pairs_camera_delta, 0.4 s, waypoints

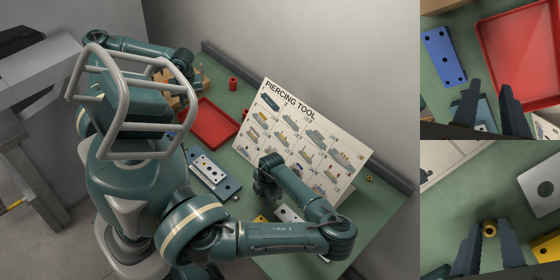R 184 196 1271, 2 60 80, 39 73 -55, 21. L -80 -128 1358, 3 59 80, 98 -19 10, 24. Base. Camera 1160, -2 -60 -80

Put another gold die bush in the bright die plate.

R: position x=+0 y=-1 z=-1 grip=-21
